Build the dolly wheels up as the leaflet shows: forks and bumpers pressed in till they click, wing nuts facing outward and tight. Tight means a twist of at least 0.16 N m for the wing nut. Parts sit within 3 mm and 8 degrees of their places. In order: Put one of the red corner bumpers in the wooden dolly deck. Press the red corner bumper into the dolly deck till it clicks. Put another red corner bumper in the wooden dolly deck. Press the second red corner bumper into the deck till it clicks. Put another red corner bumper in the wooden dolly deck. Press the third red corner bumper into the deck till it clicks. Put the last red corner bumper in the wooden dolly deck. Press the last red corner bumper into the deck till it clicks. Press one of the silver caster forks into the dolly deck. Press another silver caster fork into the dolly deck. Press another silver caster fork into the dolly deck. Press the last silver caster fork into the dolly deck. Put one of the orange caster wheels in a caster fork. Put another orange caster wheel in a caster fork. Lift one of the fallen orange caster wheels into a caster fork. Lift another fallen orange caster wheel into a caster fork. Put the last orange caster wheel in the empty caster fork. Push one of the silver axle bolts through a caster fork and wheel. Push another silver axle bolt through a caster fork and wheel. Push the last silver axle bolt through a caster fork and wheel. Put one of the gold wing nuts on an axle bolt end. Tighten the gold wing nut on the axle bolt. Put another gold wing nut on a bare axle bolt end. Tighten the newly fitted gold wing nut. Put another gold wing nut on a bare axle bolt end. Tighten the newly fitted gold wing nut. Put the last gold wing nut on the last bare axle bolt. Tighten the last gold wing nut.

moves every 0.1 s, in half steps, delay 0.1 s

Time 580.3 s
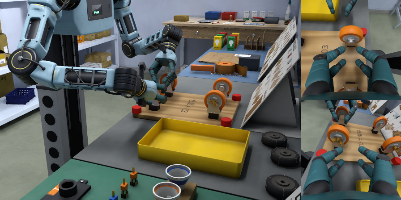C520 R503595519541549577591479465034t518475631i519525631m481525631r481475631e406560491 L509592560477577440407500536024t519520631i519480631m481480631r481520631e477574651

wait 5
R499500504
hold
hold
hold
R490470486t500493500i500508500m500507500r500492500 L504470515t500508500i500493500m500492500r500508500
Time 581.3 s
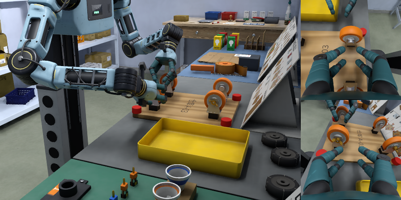C520 R503595519541549577591479465034t519475631i519525631m481525631r481475631e406560491 L509592560477577440407500536024t519520631i519480631m481480631r481520631e478574651

R481440467t500481500i500519500m500519500r500481500e482470471 L510440530t500519500i500481500m500480500r500519500
R468406447t500478500i500522500m500522500r500478500 L516406545t500527500i500473500m500473500r500527500
R463388436 L518388553e545484511
R465394440 L519394551e556476520
R471412453 L514414543e559472527
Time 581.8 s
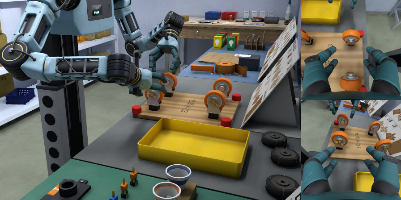C520 R498579509541549576591479464077t519453631i519546631m481546631r481454631e401552485 L512576567477576440406500535076t518547631i519455631m481455631r481545632e483572653

R482444473m500502500 L510446530500502500500e545478523
hold
R494488497 Lm500499500
R498494500
hold
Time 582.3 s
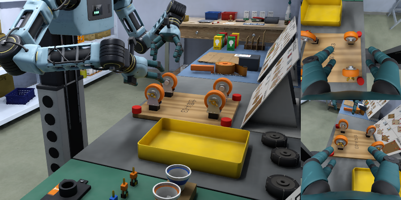C520 R496572506541549577591479465079t519452631i519547631m481548631r481453631e399549483 L513569571477576440407500536079t518548631i519452631m481453631r481547631e489570656

hold
hold
hold
hold
hold
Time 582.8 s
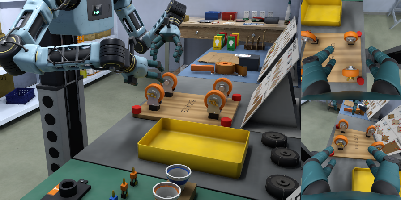C520 R496572506541549577591479465079t519452631i519547631m481548631r481453631e400549483 L513569571477576440407500536079t518548631i519452631m481452631r481547631e489570656

hold
hold
hold
hold
hold
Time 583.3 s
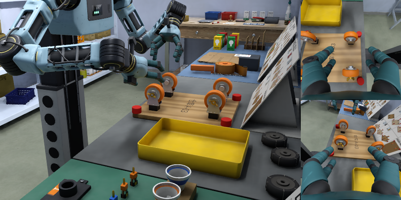C520 R496572506541549577591479465079t519452631i519547631m481548631r481453631e400549483 L513569571477576440407500536079t518548631i519452631m481452631r481547631e489570656

done
